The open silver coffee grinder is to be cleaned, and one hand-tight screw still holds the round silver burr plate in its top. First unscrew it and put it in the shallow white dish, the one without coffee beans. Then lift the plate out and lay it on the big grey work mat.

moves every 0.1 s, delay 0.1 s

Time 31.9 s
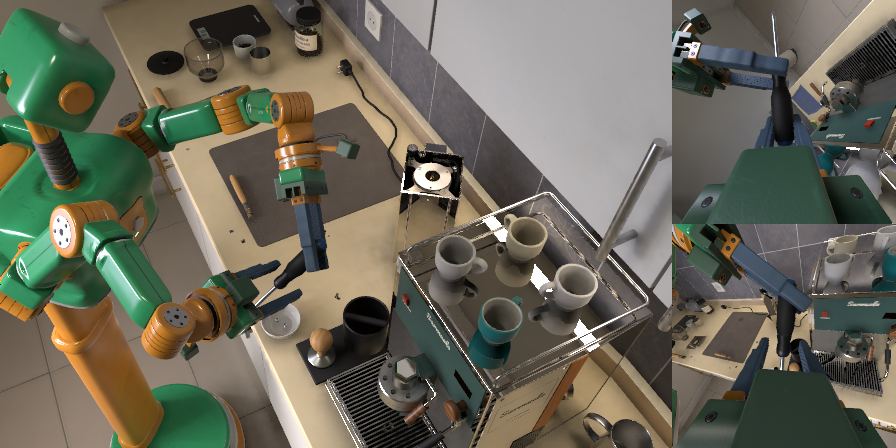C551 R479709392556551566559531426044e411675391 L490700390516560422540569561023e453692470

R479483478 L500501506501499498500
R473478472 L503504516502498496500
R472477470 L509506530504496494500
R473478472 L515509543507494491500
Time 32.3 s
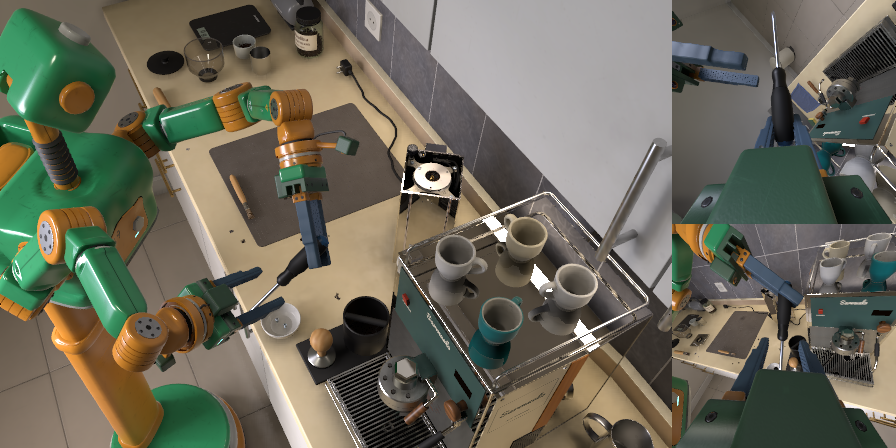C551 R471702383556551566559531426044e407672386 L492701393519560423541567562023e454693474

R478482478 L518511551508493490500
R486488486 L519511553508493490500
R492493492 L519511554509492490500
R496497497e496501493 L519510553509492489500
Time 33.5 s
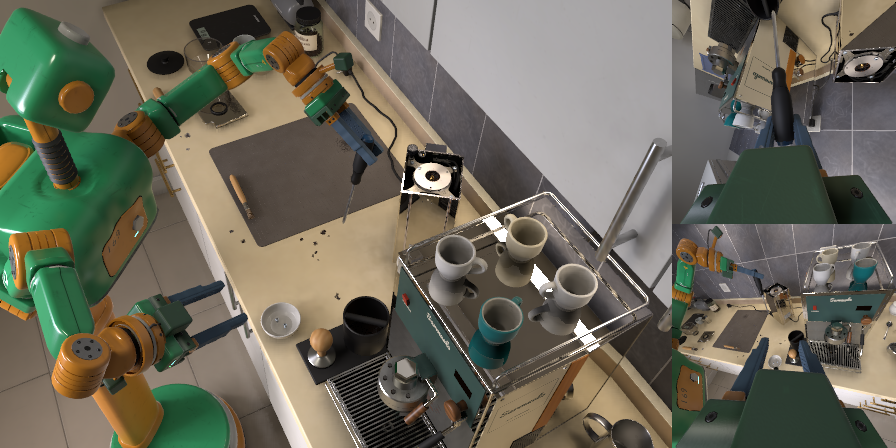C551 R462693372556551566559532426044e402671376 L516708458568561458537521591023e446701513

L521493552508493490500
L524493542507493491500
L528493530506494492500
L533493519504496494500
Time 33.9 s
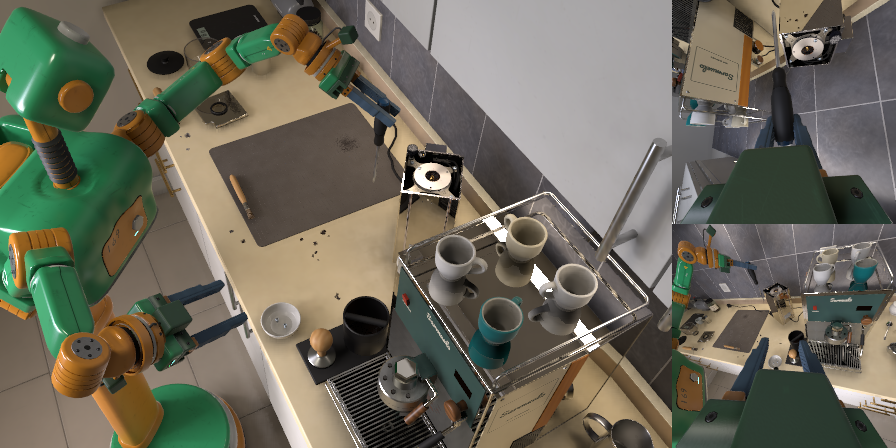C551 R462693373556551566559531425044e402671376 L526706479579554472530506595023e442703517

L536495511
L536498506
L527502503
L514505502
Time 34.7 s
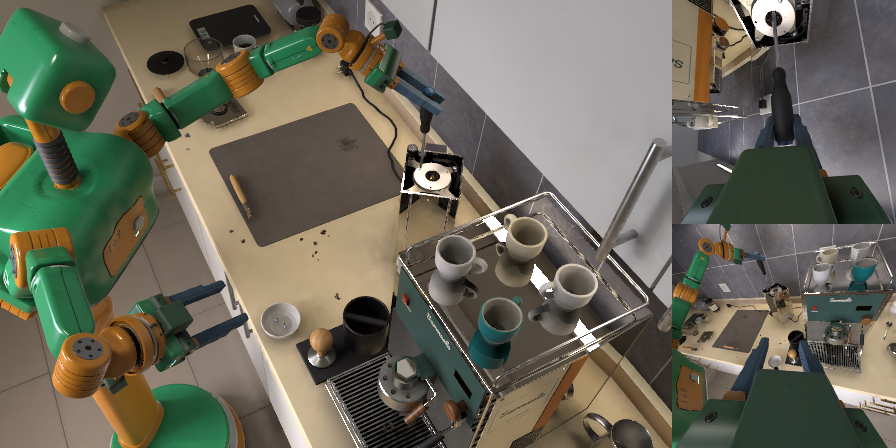C551 R462693372556551565559531425044e401671376 L547706486583550477526500596023e451700504

hold
hold
hold
R498500499 L497499499
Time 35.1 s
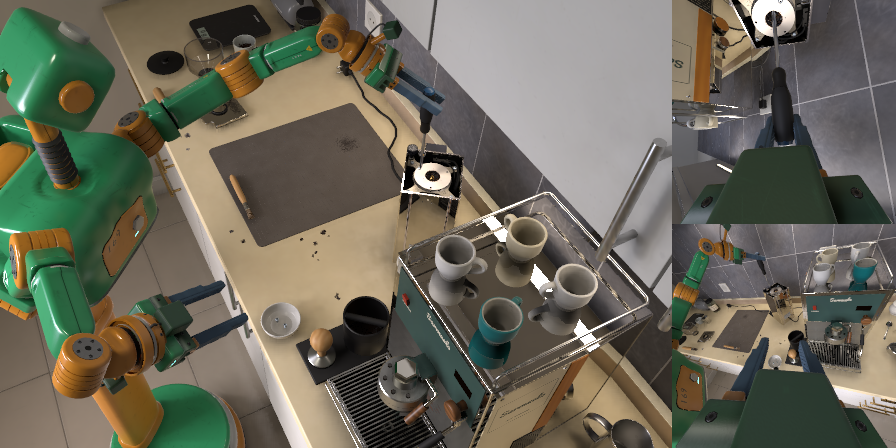C551 R462693372556551566559532425044e402671376 L547706486583550477526500596023e451700504

L497498498
hold
R498500499 L497499498
hold
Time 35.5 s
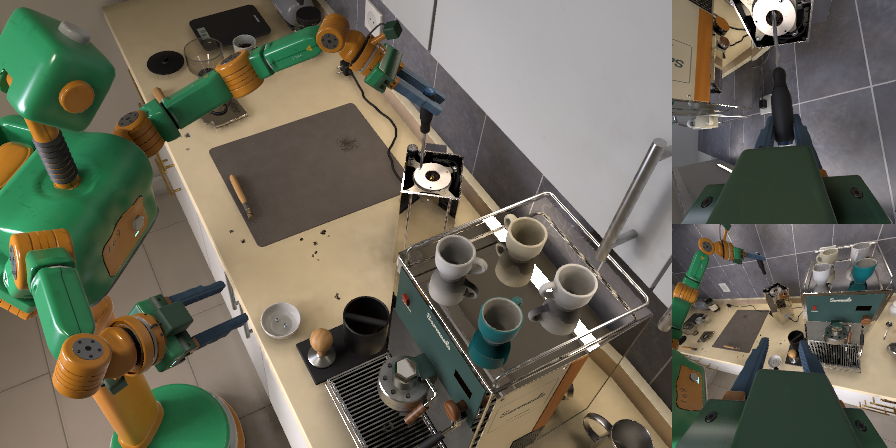C551 R462693372556551565559531425044e402671376 L547706486583551477526500596023e451700504

hold
L497502504
L497505508
L497505508
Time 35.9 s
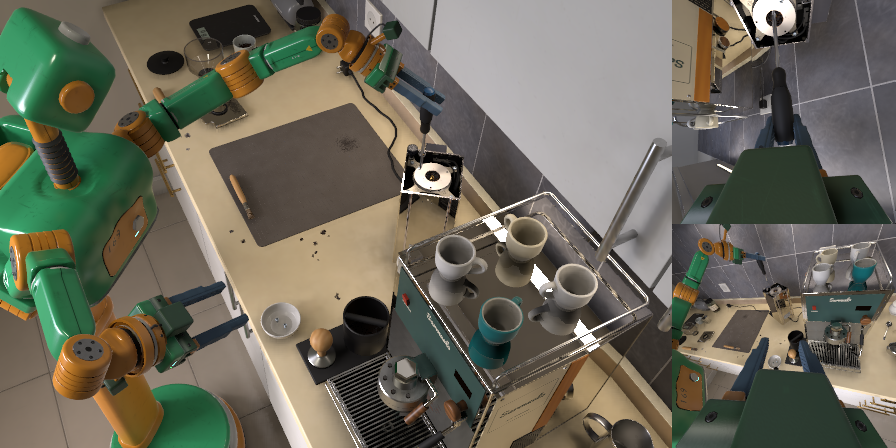C551 R462693372556551566559532425044e402671376 L546706487583551477526500596023e451700504

L497503506
L498501502
hold
hold
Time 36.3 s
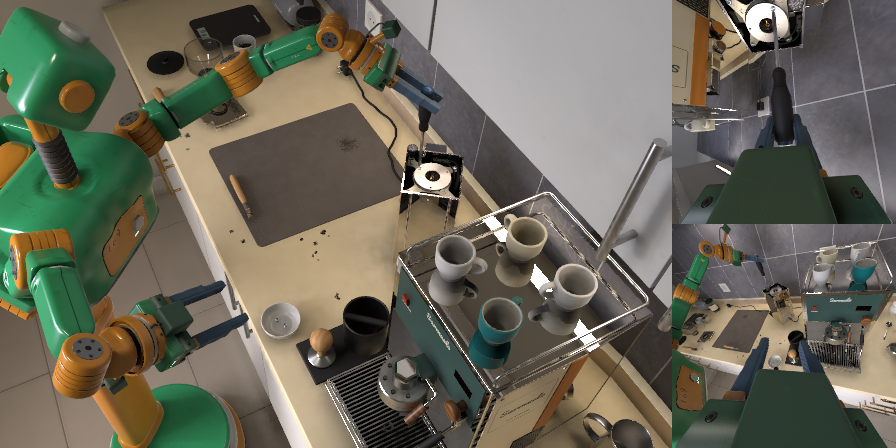C551 R462693372556551565559531425044e402671376 L546708490583551477526500596023e451701506

hold
L497499499
hold
hold
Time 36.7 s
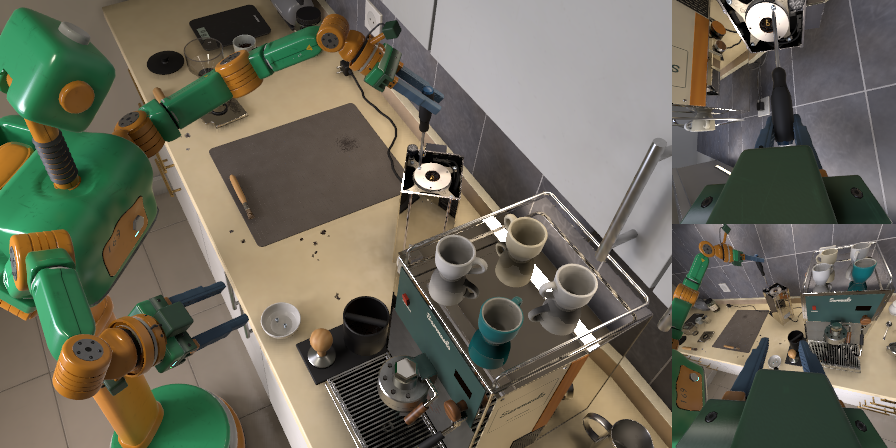C551 R462693372556551566559532425044e402671376 L547708489583551477526500596023e451701506

hold
hold
L498501499
L498502499
L499503499
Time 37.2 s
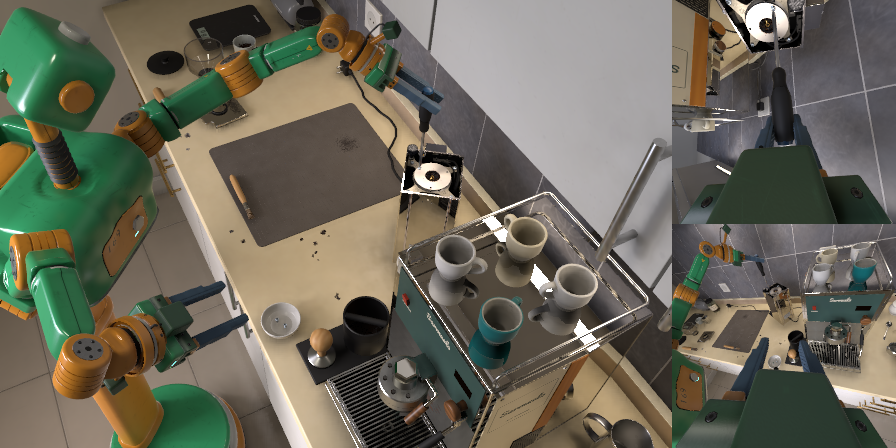C551 R462693372556551565559532425044e402671376 L547709489583551477526500596023e451701506

L499504499
L498504499
L498500499
hold
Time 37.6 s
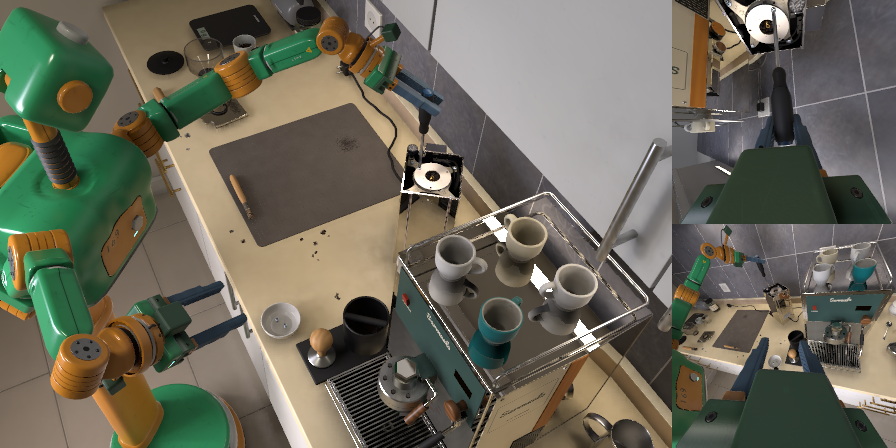C551 R462693372556551566559531425044e402671376 L546709489583550477527500596023e451702506

hold
hold
hold
hold
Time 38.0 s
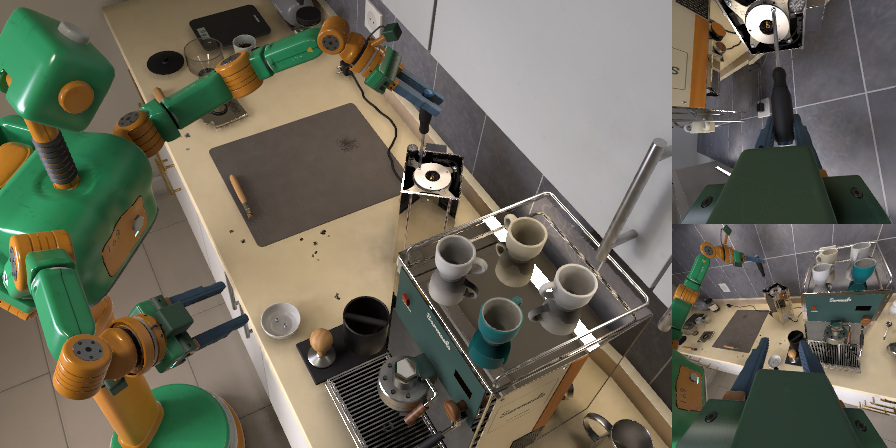C551 R462693372556551566559532425044e402672376 L547709489583551477526500596023e451702506

L498501500
L499502500
hold
hold
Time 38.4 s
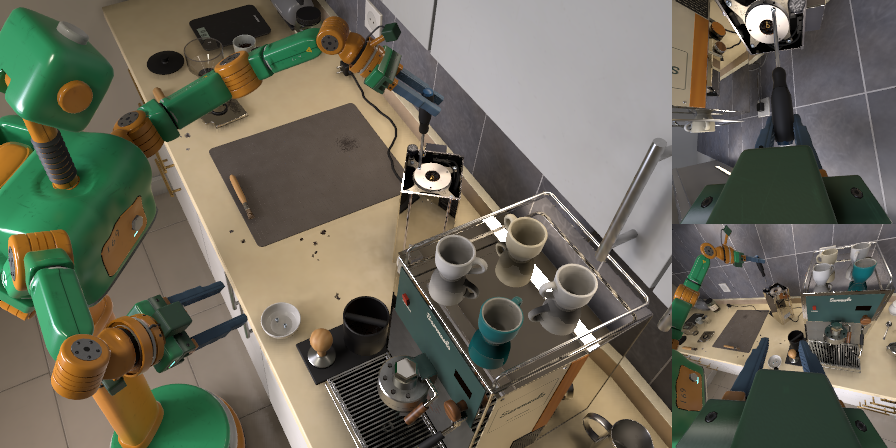C551 R462693372556551566559531425044e402671376 L547709489583550477527500596023e451702506

hold
L500503500
L499504500
L499505500500499500500
L500505501500494501500
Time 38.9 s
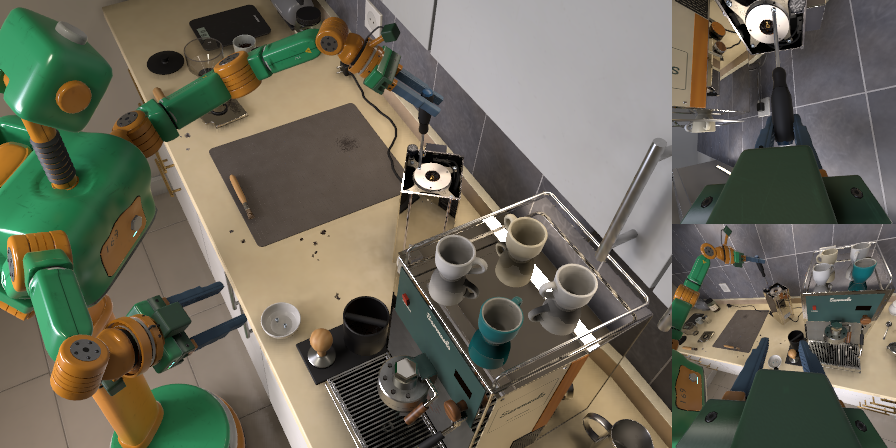C551 R461693372556551566559531425044e402672376 L546709489584550477526500596023e451702506

L501506503500488501500
L502506503500486501500
L502505504499486501500
L502505504499490501500
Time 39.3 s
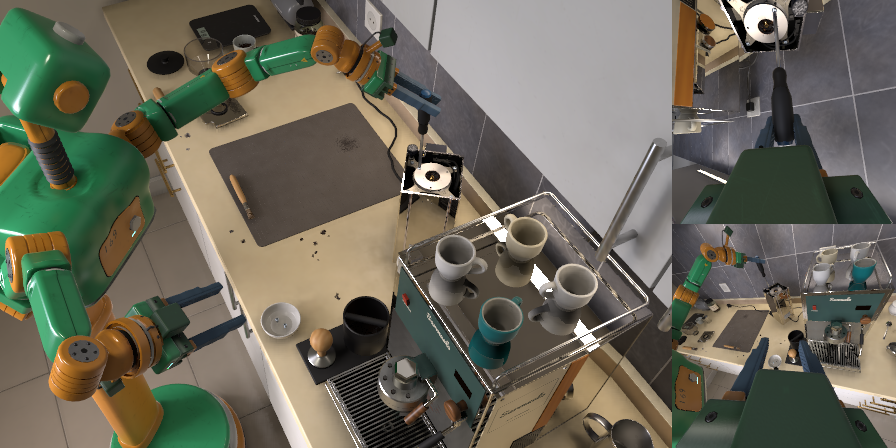C551 R461693371556551566559532426044e402672375 L546709489586549490512499599024e450703507

hold
hold
hold
L501506502497500502500
L501507501495501502500
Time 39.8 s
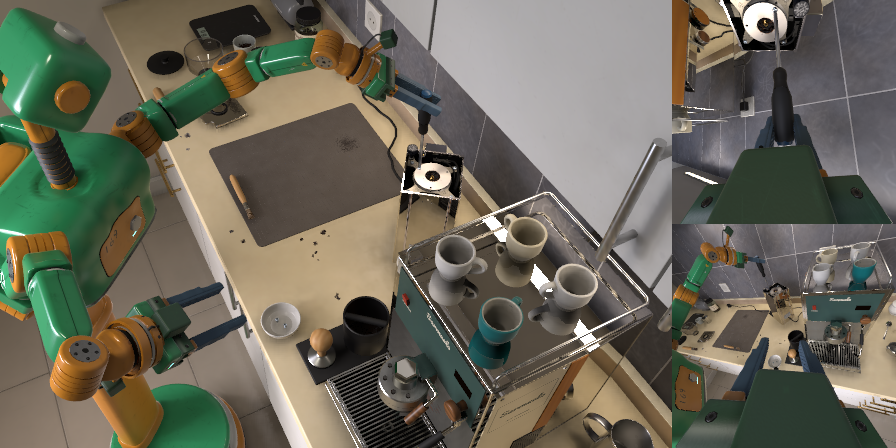C551 R461693372556551566559532425044e402672375 L546709490587549494507500600024e450702507

L501508501491499502500
L501509500488496503500
L501510500486493503500
L502511500486492503500
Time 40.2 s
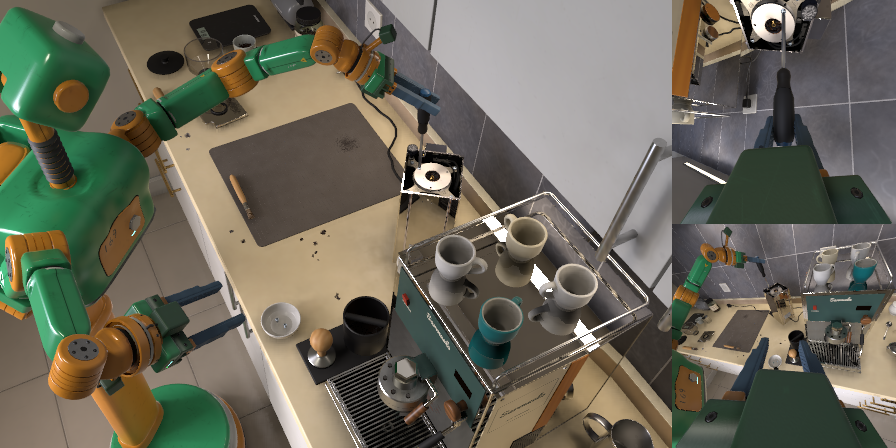C551 R461693372556551566559531425044e402672375 L545710490586549488507511599026e450703507

L503510500490494503500
hold
hold
hold
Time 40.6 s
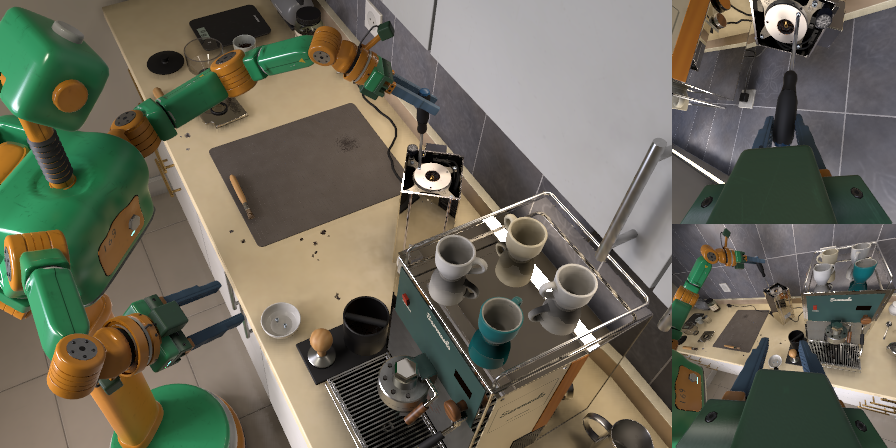C551 R461693372556551566559531425044e402672375 L545710490587549488501523597028e450704508

L504510499493496503500
L505512499488494504500
L505513498485492504500
L505513498484491504500
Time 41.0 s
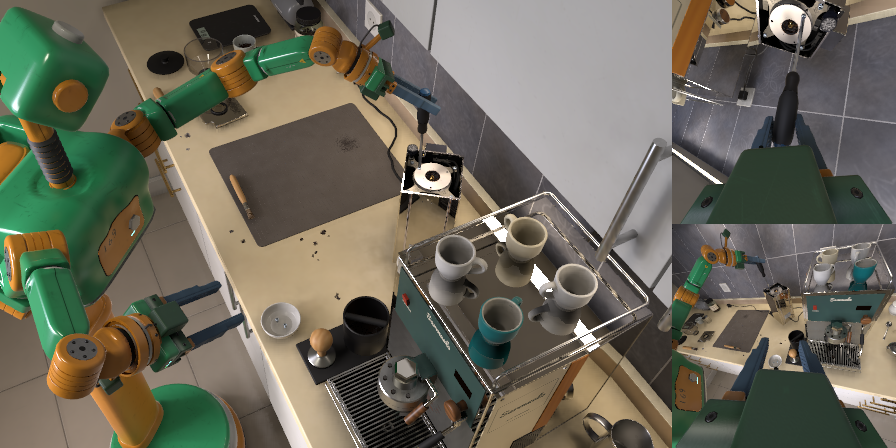C551 R461693372556551565559531425044e402672375 L545710490586549488497529596030e450704508

L506514498484492505500
L506514498486492505500
L506513497490495504500
hold
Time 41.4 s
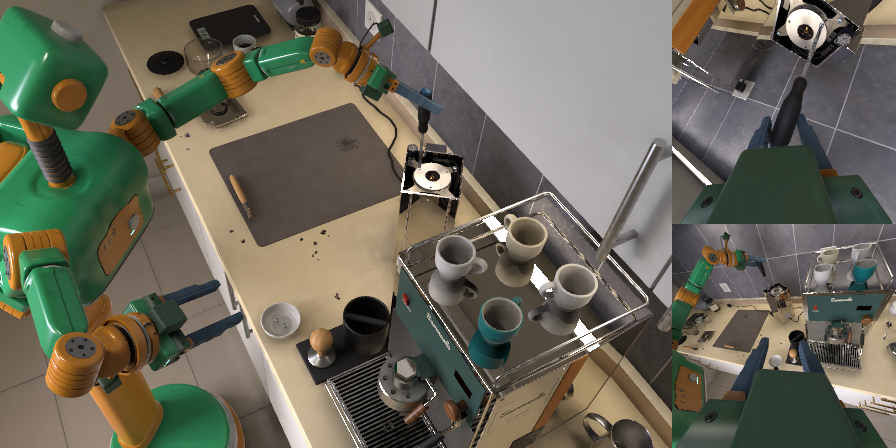C551 R460693372556551565559531425044e402672375 L545711491586549488486546588037e450705508

hold
L505512495497498503500
hold
hold
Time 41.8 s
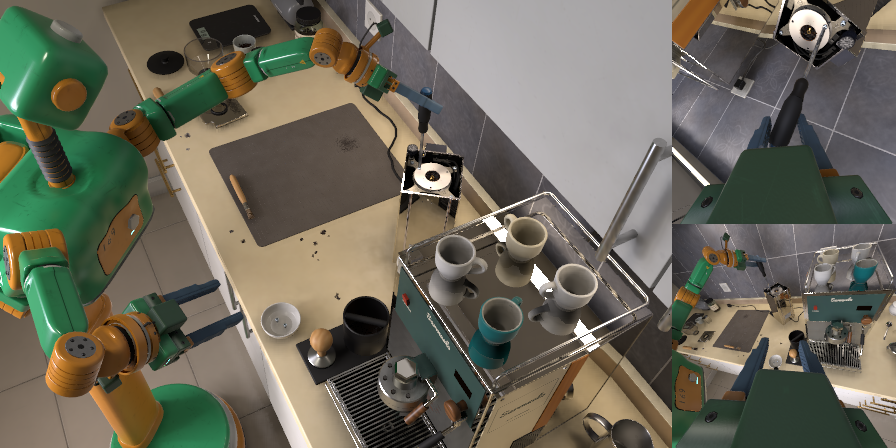C551 R460693372556551565559531425044e402672375 L545711491587548488485548586037e450705508

hold
hold
L505511497496495503500
L505510497496490503500
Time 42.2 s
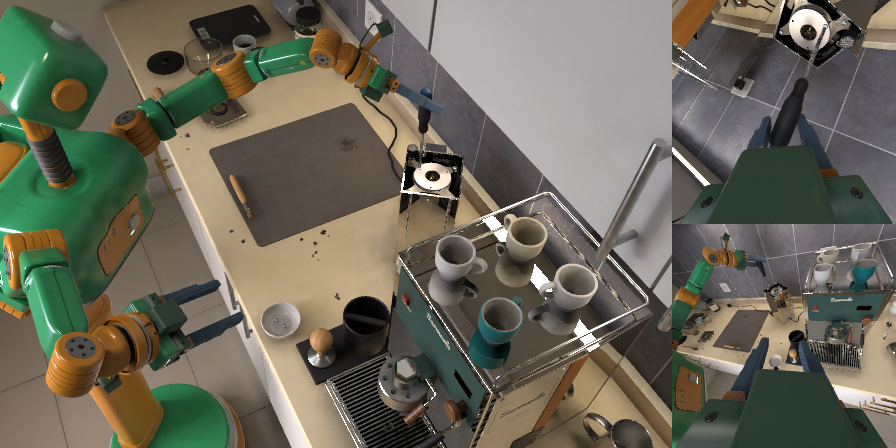C551 R460693372556551565559531425044e402672375 L545711491587548488485548586037e450705508

L505509496496486503500
L505509496496484503500
L504508496495488503500
hold
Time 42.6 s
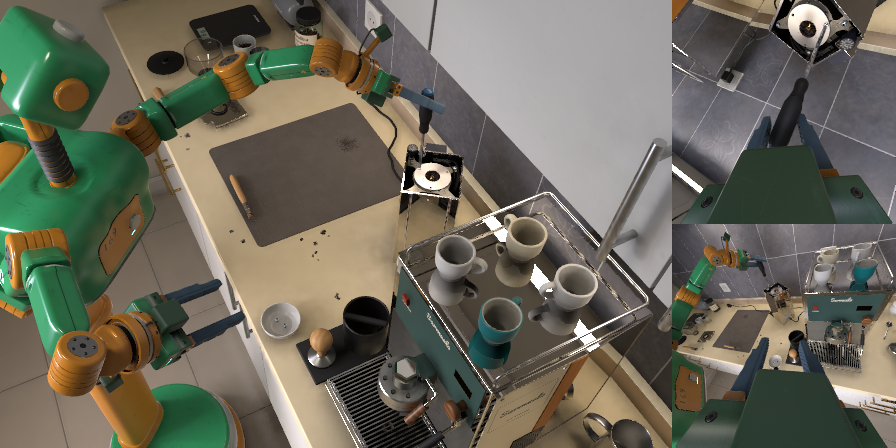C551 R461693373556551565559531425044e402672375 L546711491588548502472548583038e451704506

hold
L500508496496497502500
hold
hold
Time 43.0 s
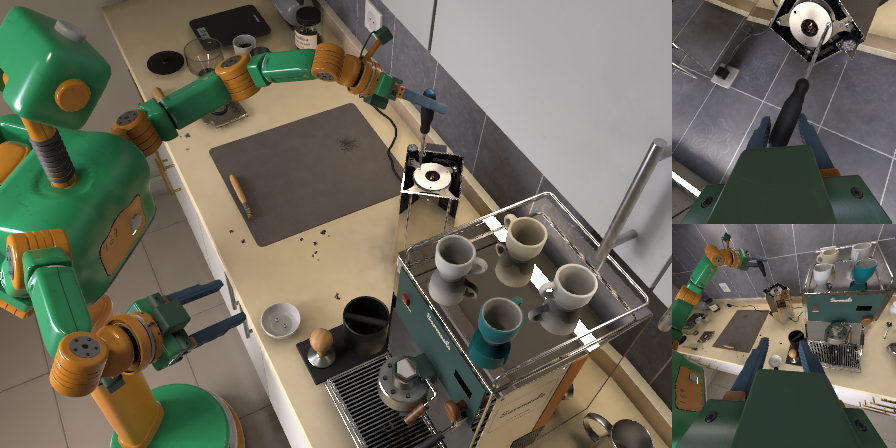C551 R461693372556551565559531425044e402672375 L547712491588548505469548582039e452704505

L501508495494503503500
L502509494493508503500
L502509494491509503500
L502510494490507503500
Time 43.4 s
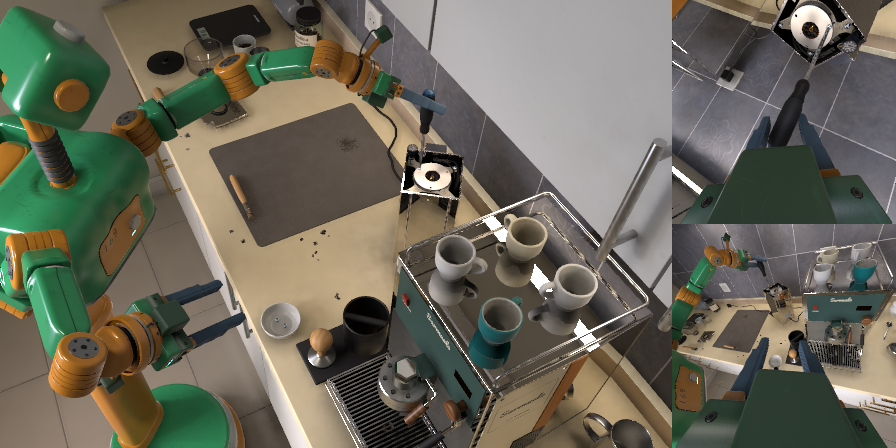C551 R461693372556551565559531425044e402672375 L546712491587548499474549583040e451704507

L503510494491504503500
L503510493491502503500
hold
hold
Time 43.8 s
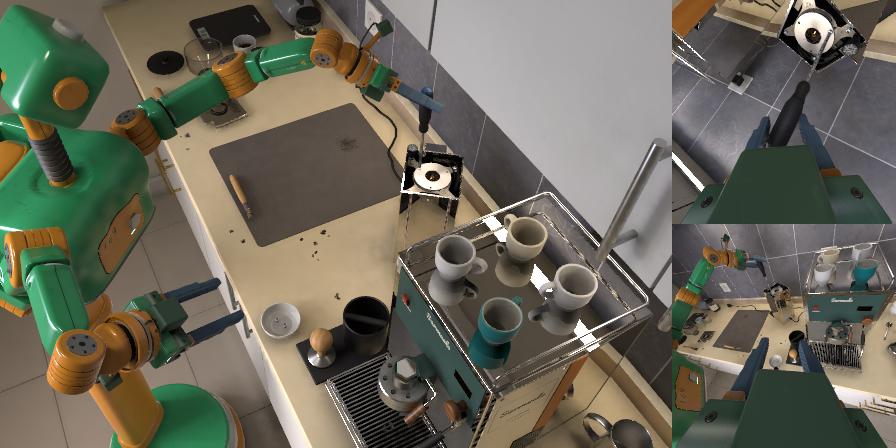C551 R461692373556551565559531425044e402672375 L546712491586549488480555581041e450705508

hold
R504502496 L504509492494496503500
L503509492494491503500
L503508493493486503500
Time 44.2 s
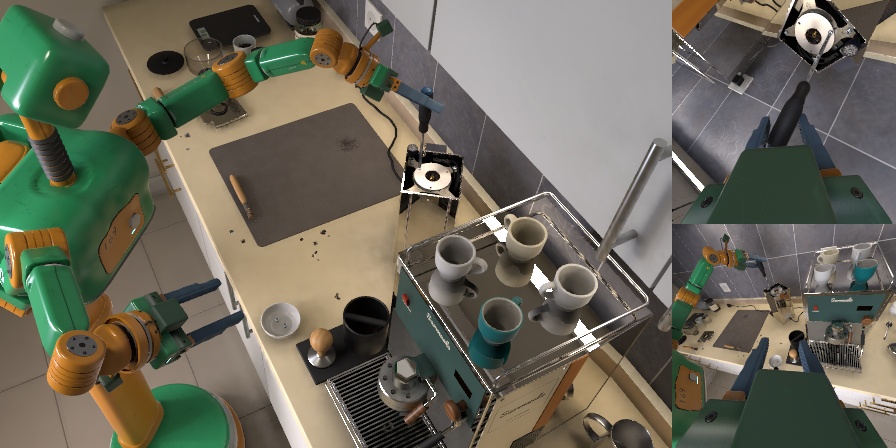C551 R461693373556551565559531425044e402672375 L546712491587549489479555581041e450705508

L502508493492484502500
L502507493492486502500
hold
hold
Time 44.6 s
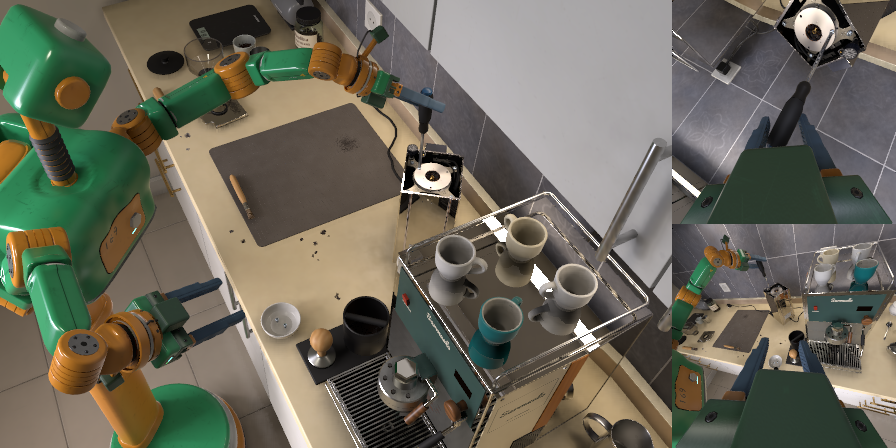C551 R461693373556551565559531425044e402672375 L545712492587548505465555576041e451704506

hold
hold
L502507492493496502500
L502507492493489502500
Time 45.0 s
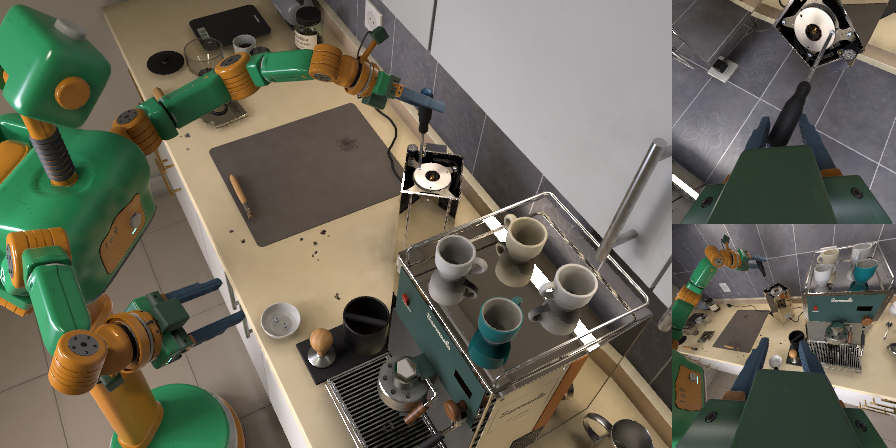C551 R461693373556551565559531425044e402672375 L545712492587549507464555575041e451704505

L502507493493484502500
L502508494493483501500
L502508494493484500500
L503507494493486500500
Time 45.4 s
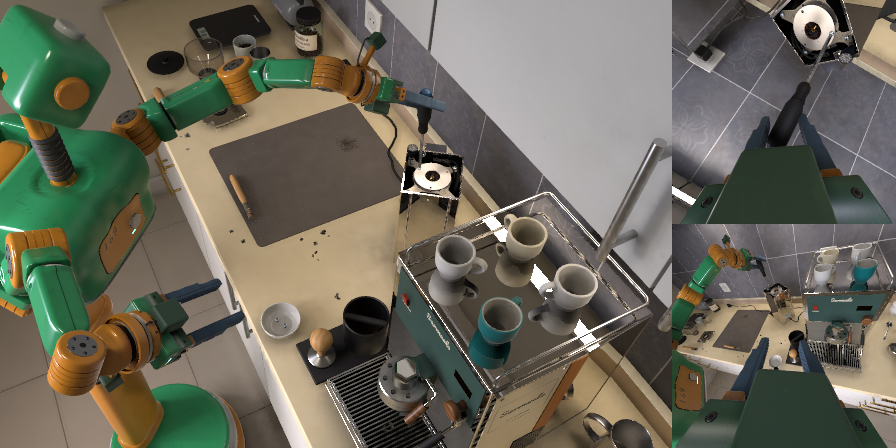C551 R461693373556551565559531425044e402672375 L545712492584549523450554567041e454702500

L505508494494489500500
L505508494494494500500
R504502497
hold
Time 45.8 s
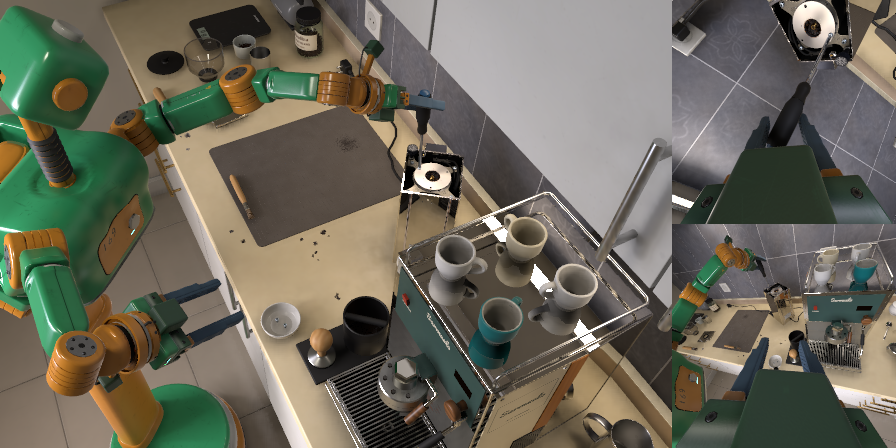C551 R461692373556551565559531425044e402672375 L544711492579548538439554558041e456701492

hold
L506507493495502500500
L506507493499503502500
L506507493504504505500
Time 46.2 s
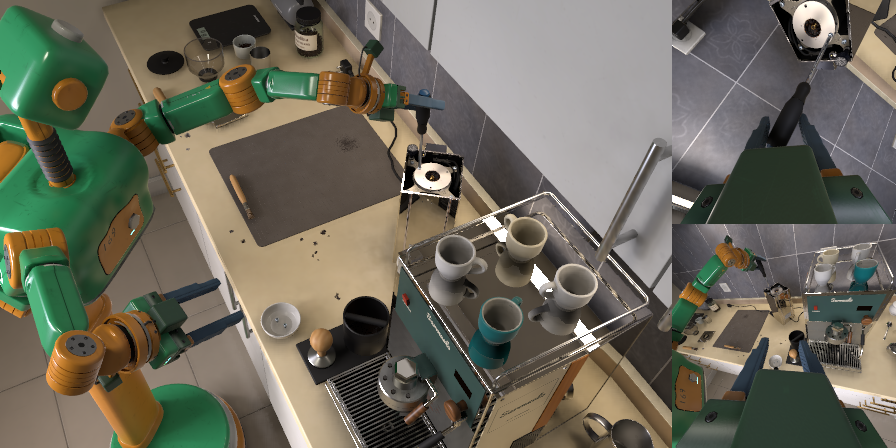C551 R461692373556551565559531425044e402672375 L544711492579549537439555558042e456701493

L505507494508505507500
L504506496510506507500
L503506498511506507500
L502505499512506508500
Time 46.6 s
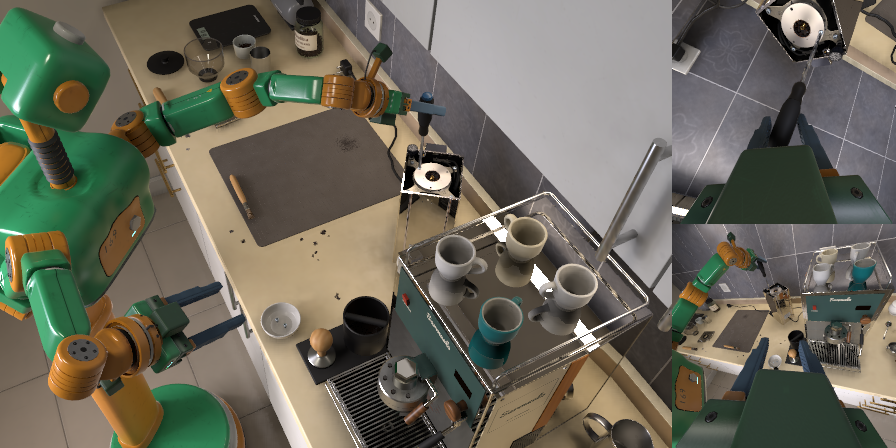C551 R461693372556551565559531425044e402672375 L545712491577550539439540569036e456700489

L501504500512506508500
L501504500512507508500
R499500500 L501504500513507508500
L501503500511505507500
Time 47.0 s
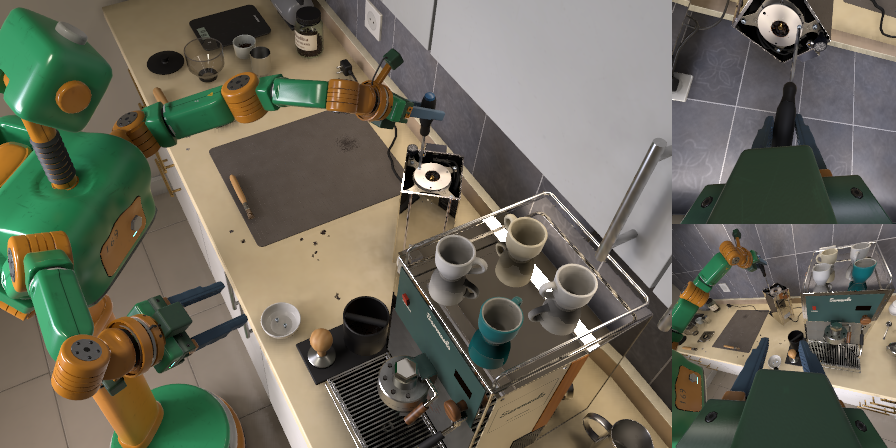C551 R462693372556551566559532425044e402672375 L545713490574552543442517580028e457699485

L500502500506503504500
hold
hold
hold
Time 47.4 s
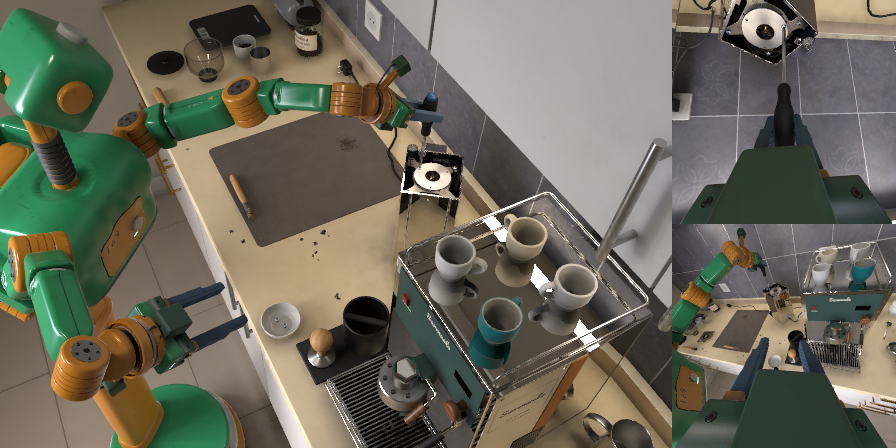C551 R462693372556551566559532425044e402672376 L545713490572552545446503584025e457698482

L498501502
L497500504500501500500
L497496505501504500500
L496490504502508500500
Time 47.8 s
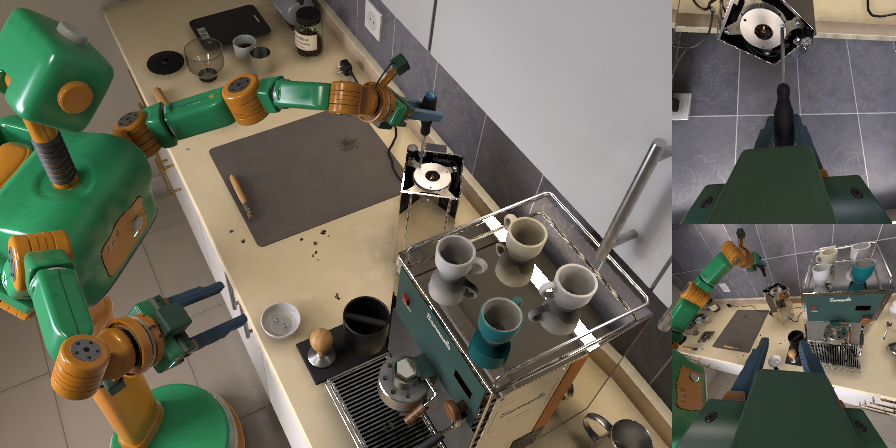C551 R462693372556551566559532425044e402672376 L545713491573552545446503584024e457698484

R498500501 L496484502501513500500
L496482500500517500500
L495483498500519499500
L490485497500518499500
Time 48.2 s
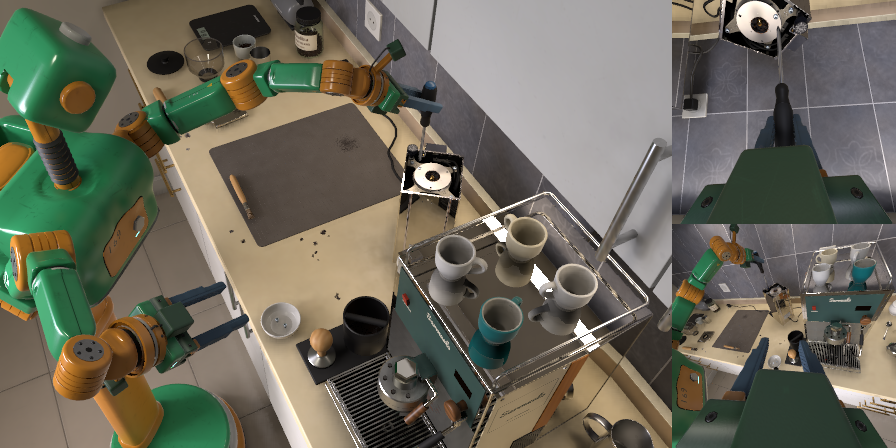C551 R462693372556551566559532426044e402671376 L544708492579552532462501593023e454697494

L476490497500511499500
L461496496
L450499495500501500500
L445500495
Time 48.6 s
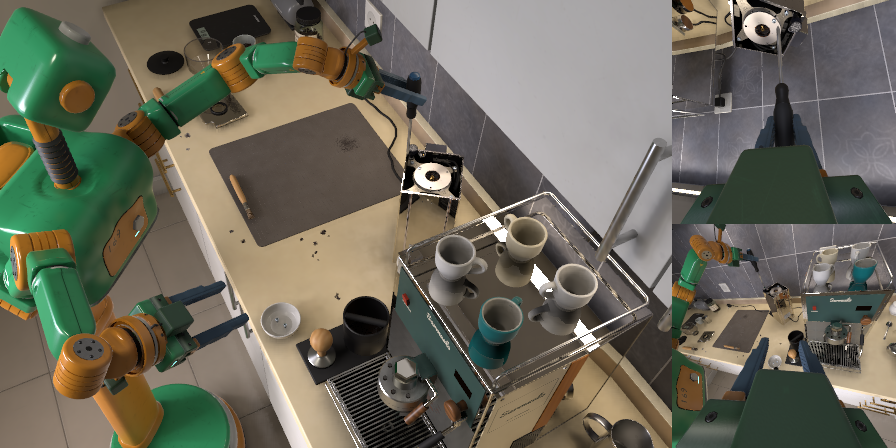C551 R462693372556551566559532426044e402672376 L535704491585551517479501598023e448699508

L444501495
L445501495500499502500
L449502495
L453503495501500502500
